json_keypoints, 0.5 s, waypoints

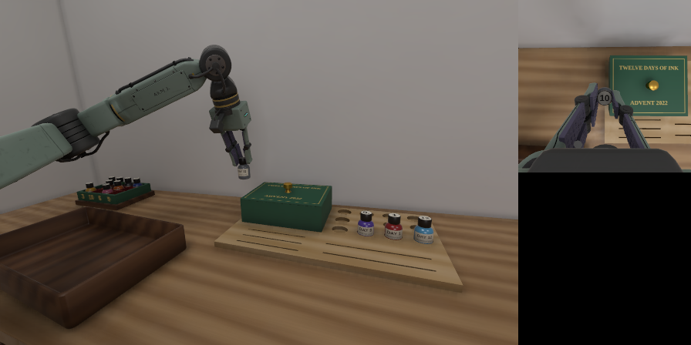R 797 -127 180, 38 -1 -93, -2 -100 0, 22. Base. Camera 184 -436 293, 90 38 -23, 38 -92 -6
{"arm": {"points": [751.1, -125.6, 291.4, 797.0, -105.4, 180.4, 796.1, -147.7, 180.4]}, "base": [0.0, 0.0, 0.000]}

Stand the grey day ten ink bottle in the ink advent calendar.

{"arm": {"points": [743.1, 74.1, 290.9, 788.8, 89.7, 179.9, 788.4, 57.2, 179.9]}}
